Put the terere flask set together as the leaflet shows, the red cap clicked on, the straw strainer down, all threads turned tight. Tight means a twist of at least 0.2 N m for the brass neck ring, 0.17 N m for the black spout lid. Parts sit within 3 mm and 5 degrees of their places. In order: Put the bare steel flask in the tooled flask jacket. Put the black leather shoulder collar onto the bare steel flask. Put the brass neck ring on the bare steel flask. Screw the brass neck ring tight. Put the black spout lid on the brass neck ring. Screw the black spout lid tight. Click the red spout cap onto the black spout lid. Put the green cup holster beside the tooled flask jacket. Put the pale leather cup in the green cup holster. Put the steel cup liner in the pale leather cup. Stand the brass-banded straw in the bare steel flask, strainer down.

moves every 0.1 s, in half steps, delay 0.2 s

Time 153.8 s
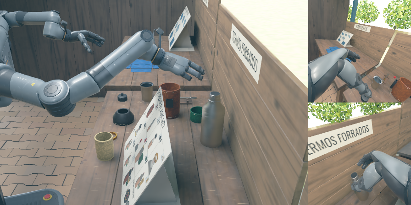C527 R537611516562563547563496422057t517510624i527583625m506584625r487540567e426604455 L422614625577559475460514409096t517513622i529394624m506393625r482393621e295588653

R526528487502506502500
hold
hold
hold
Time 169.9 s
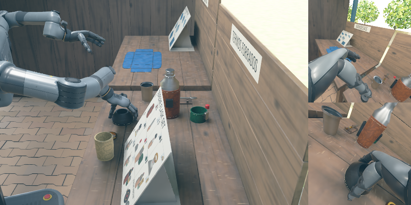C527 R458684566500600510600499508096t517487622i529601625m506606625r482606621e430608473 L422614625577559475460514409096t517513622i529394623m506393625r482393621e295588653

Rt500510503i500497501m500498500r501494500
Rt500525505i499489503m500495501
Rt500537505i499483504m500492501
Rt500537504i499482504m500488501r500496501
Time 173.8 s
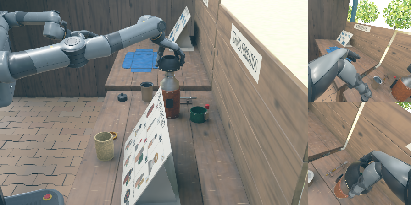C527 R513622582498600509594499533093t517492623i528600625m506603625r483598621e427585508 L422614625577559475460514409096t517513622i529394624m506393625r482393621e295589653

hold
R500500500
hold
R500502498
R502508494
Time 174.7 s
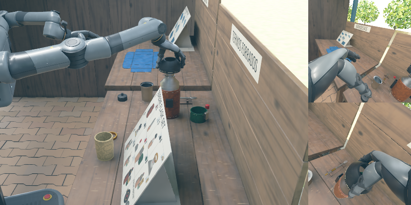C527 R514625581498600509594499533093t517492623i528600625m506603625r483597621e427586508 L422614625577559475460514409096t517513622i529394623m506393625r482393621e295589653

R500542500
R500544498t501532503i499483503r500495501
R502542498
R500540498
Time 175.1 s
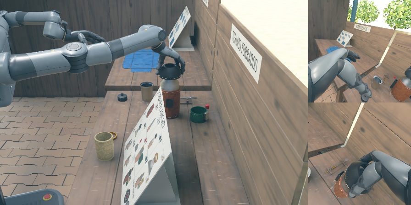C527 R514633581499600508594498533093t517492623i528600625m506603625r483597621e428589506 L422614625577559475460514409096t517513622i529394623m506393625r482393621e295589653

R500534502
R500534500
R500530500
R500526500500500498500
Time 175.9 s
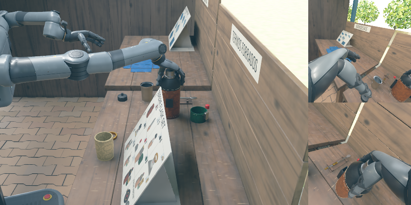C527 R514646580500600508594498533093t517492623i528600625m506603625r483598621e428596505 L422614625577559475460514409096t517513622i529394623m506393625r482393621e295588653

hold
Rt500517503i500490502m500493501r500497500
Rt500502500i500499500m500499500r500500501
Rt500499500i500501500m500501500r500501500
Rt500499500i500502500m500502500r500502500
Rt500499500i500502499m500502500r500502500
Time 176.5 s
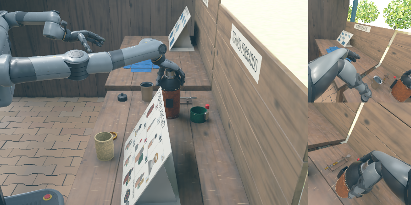C527 R514646581500600508594498533095t517490623i528600625m506603625r483598621e428596505 L422614625577559475460514409096t517513622i529394624m506393625r482393621e295589653

Rt500499500i500502500m500503500r500503500
Rt501493497i501512495m500508497r499511498
Rt501493496i501513493m500506497
Rt500495497i501506497r499508498
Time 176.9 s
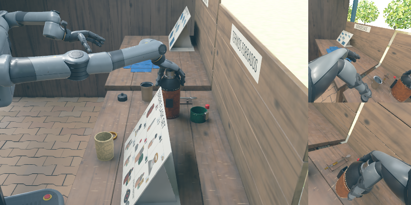C527 R514647580500600508594498533096t517487622i529603624m506606625r483601621e428596505 L422614625577559475460514409096t517513622i529394623m506393625r482393621e295589653

Rt500499499i500499500
R500488500
R500464498
R500446496
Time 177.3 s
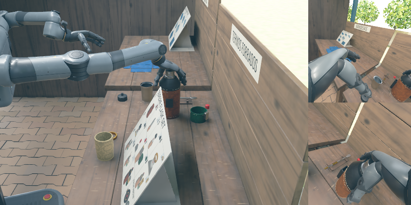C527 R514647580500600508594498533096t517482619i530611620m506612622r482611619e428596505 L422614625577559475460514409096t517513622i529394623m506393625r482393621e295589653

R498442494
R498442496
R500442496
R500452496
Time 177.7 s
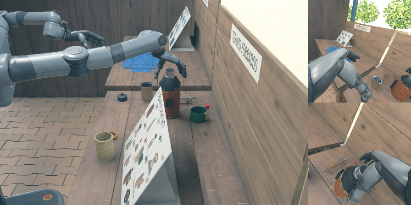C527 R514636580500600508594497533096t517482619i530611621m506612622r482611619e429592504 L422614625577559475460514409096t517513622i529394623m506393625r482393621e295589653

R498476498
hold
hold
hold
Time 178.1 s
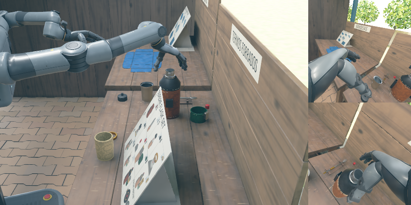C527 R514628579500600508594498533096t517482619i530611621m506612622r482611619e429588504 L422614625577559475460514409096t517513622i529394623m506393625r482393621e295589653

Rt500501501r500499500
Rt500502501i500498501m500499501r502481502
R500500500t500504502i500497502m500497502r504452493
Rt500504502i500496502m500496502r505436465
Rr503452449
Ri500498501m500498501r501479458
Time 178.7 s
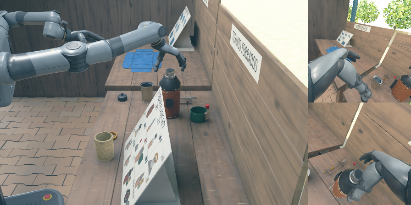C527 R514628579500600508594498533096t517485620i529609622m506610623r485575617e429588504 L422614625577559475460514409096t517513622i529394623m506393625r482393621e295589653

hold
hold
Rr500500498
hold
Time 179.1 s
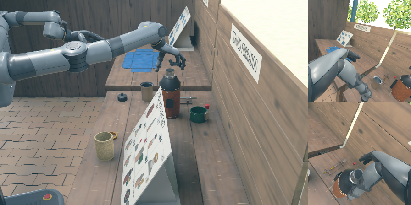C527 R514628579500600508594498533096t517487622i529607623m506607624r487540569e429588504 L422614625577559475460514409096t517513622i529394623m506393625r482393621e295589653

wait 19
R485466462498512500500t499512502i499495501m500494500e515494446
R469432425496524500500i499490501m500489500
R464418403496530500500i499488501m500488500
R462422405494530502500t500505500i500495500m500489500
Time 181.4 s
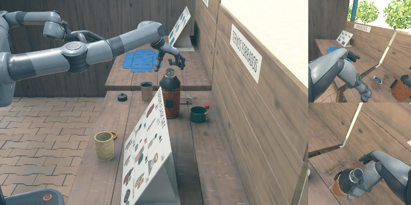C527 R513626577500600507595498530096t517490622i529604624m506606625r487540567e430587500 L422614625577559475460514409096t517513622i529394623m506393625r482393621e295589653

R454432411494528502500t500504500i500495500m500495500
R444446415494526504500t500504500i500496500m500497500
R432464415494526504500t500508501i500495501m500496500r500500499
R420478416496524502500t500501500i500499500m500499500r500500499
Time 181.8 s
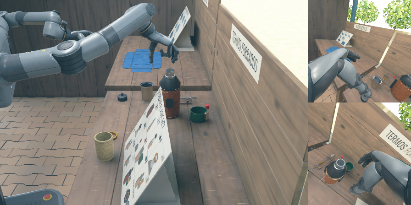C527 R503608555502600504600498506074t517501624i528593625m506592625r487540567e430578474 L422614625577559475460514409096t517513622i529394623m506393625r482393621e295589653

R411496422496522502500r500501500
R411514430496520504500r500500501
R419538444496516504500
R429560459496510504500
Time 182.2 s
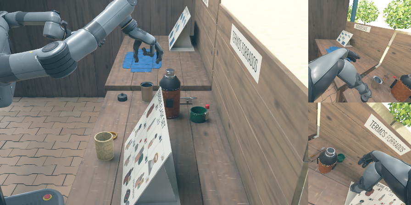C527 R488605540502600502600498491070t517504624i528590625m506590625r487540566e427576460 L422614624577559475460514409096t517513622i529394623m506393625r482393621e295589653

R441584473496506504500
R448602485498504502500
R452612491
R454614493
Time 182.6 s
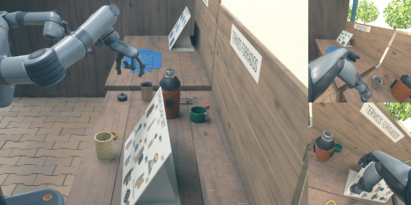C527 R471619530501600500598499482071t517503624i528591625m506591625r487540567e422580447 L422614625577559475460514409096t517513622i529394623m506393625r482393621e295589653

R454614493
R454614493
R454614493
R454614495
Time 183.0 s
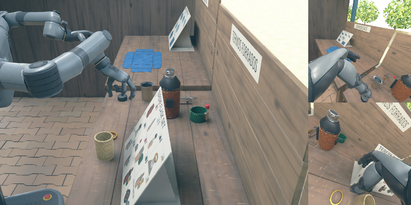C527 R462641529500600500598500482071t517503624i528591625m506591625r487540567e421585444 L422614625577559475460514409096t517513622i529394623m506393625r482393621e295589653

R452614495
R456606493
R472566495
hold
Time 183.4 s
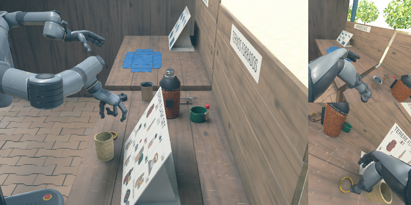C527 R452666527500600500598500482071t517503624i528591625m506591625r487540567e422595445 L422614625577559475460514409096t517513622i529394623m506393625r482393621e295589653

hold
hold
hold
hold
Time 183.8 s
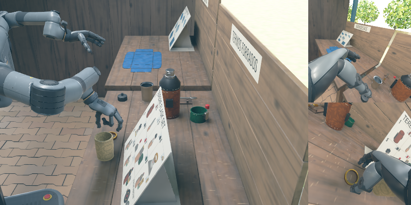C527 R448674527500600500598500482071t517503624i528591625m506591625r487540567e422599445 L422614625577559475460514409096t517513622i529394623m506393625r482393621e295589653

hold
R502498500
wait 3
R500516502
R500532502498502498500
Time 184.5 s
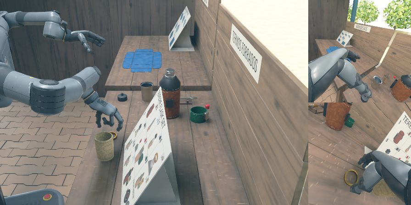C527 R448674527500600500598500482071t517503624i528591625m506591625r487540567e422598445 L422614625577559475460514409096t517513622i529394623m506393625r482393621e295589653

R500538502
R502536502500500500500
R502532500
R500528500
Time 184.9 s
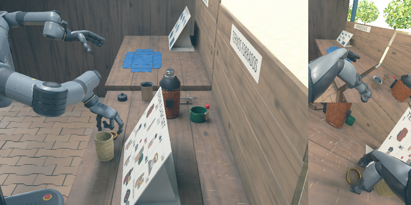C527 R448679527501600500598499482071t517503624i528591625m506591625r487540567e423601447 L422614625577559475460514409096t517513622i529394623m506393625r482393621e295589653

R498518500
hold
R500500500
Rt500502500i500498500m500497500
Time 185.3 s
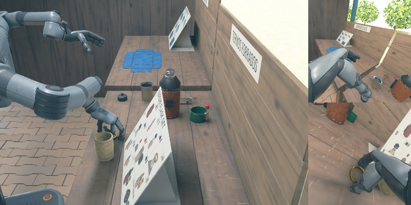C527 R448685527500600500598500482071t517503624i528591625m506590624r487540567e423604448 L422614625577559475460514409096t517513622i529394623m506393625r482393621e295589653

Rt500504500i500495500m500495500
Rt500505500
Ri500495500m500495500
Rt500504500i500495500m500495500
Rt500504500i500495500m500495500
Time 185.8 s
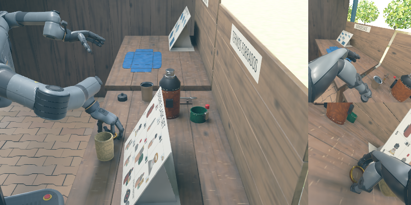C527 R448685527500600500598500482065t517506624i527587625m506587624r487540567e423604448 L422614625577559475460514409096t517513622i529394623m506393625r482393621e295589653

Rt500504500i500495500m500495500
Rt500505500i500495500m500495500
Rt501500500i500495500m500499500
Rt500506500i500498500m500498500r500500499
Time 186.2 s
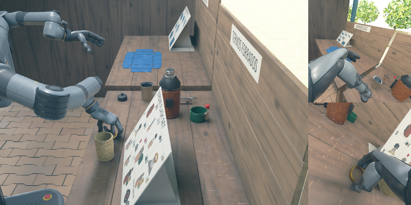C527 R448685527500600500598500482055t517509624i527580625m506581625r487540567e423604448 L422614625577559475460514409096t517513622i529394623m506393625r482393621e295589653

Rt501520498i499492499m500492498r500500497
Rt502532495i499487498m500486497
Rt503534493i499484497m500485496r500500497
Rt503534492i499482496m500482495r500500497
Rt503534492r500500497
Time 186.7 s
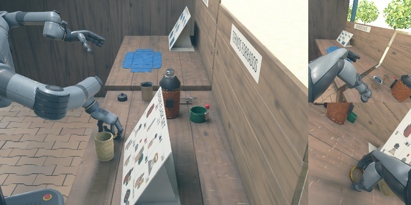C527 R448685527500600500598500482051t516511624i526579625m506579624r487540565e423604448 L422614625577559475460514409096t517513622i529394623m506393625r482393621e295589653

Ri499482497r500500497
Rr500500497
hold
Rr500501497
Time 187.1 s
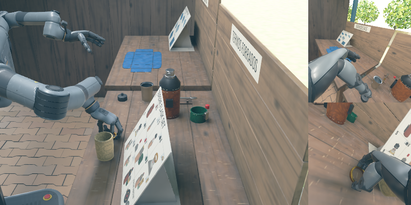C527 R448685527500600500598500482050t516512623i526578624m506579624r487540561e423604448 L422614625577559475460514409096t517513622i529394623m506393625r482393621e295589653

hold
R498502500
Rr500501499
hold
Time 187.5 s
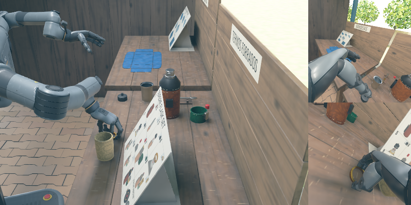C527 R448685527500600500598500482050t516512623i526578625m506579624r487541557e423604448 L422614625577559475460514409096t517513622i529394623m506393625r482393621e295589653

hold
R500476500
R498448500
R498428500
R498420500
